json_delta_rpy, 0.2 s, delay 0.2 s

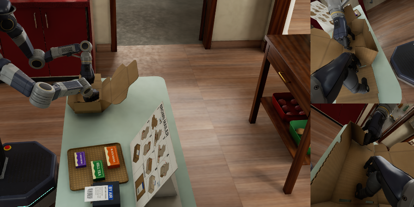R 497 -32 742, 1 1 -100, 26 97 1, 34, tips 16 13 109, 15 80 110, 6 43 74, -10 40 66, -22 39 59. L 459 139 749, -19 1 -98, -20 98 5, 26, tips 16 -19 106, 16 -75 108, 6 -43 74, -10 -40 66, -21 -39 59. Base. Camera 598 -1757 2054, 12 79 -60, 99 -13 4

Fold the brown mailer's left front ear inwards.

{"right": {"position": {"x": -0.1, "y": -0.3, "z": 0.1}, "grip": 0.42}, "left": {"position": {"x": -16.6, "y": -8.6, "z": 3.5}, "rotation": {"roll": 2.8, "pitch": 6.3, "yaw": -1.3}, "index": {"index_x": 0.6, "index_y": -0.7, "index_z": -1.0}}}
